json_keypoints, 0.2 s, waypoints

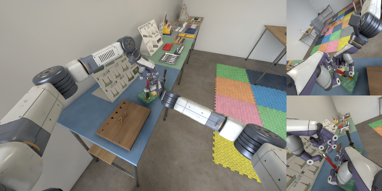R 683 108 895, 29 85 -44, 95 -33 0, 18, tips 17 24 107, 17 69 108, 6 44 71, -10 41 62, -22 40 56. L 679 103 953, 0 -3 -100, -36 93 -2, 11, tips 18 -29 107, 18 -66 108, 6 -43 74, -10 -40 66, -21 -39 60. Head 12 44. Camera 131 17 1350, 71 15 -69, 20 -98 0
{"right": {"points": [647.5, 6.4, 948.1, 664.9, 114.5, 895.3, 700.4, 102.3, 895.4], "thumb": [17.1, 24.1, 106.7], "index": [17.3, 69.3, 107.8], "middle": [6.5, 44.1, 70.9], "ring": [-9.8, 40.7, 61.8], "little": [-21.5, 39.9, 56.4]}, "left": {"points": [678.4, 105.9, 1073.4, 673.4, 117.3, 953.0, 684.4, 88.5, 953.8], "thumb": [17.8, -28.7, 106.9], "index": [17.7, -65.7, 108.0], "middle": [6.2, -43.3, 74.0], "ring": [-9.7, -40.4, 66.3], "little": [-21.4, -39.4, 59.6]}, "head": [0.206, 0.763]}

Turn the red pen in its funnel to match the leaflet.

{"right": {"points": [647.5, 6.2, 948.1, 665.7, 113.9, 895.4, 699.8, 102.2, 895.4], "thumb": [16.8, 25.2, 106.2], "index": [17.4, 68.9, 107.8], "middle": [6.5, 43.2, 74.0], "ring": [-9.9, 40.4, 65.8], "little": [-21.5, 39.9, 58.4]}, "left": {"points": [679.9, 104.5, 1072.4, 675.5, 119.4, 952.4, 685.8, 90.1, 952.4], "thumb": [17.8, -28.6, 106.9], "index": [17.7, -65.5, 108.0], "middle": [6.7, -43.3, 73.8], "ring": [-9.7, -40.4, 66.4], "little": [-21.1, -39.7, 59.0]}}
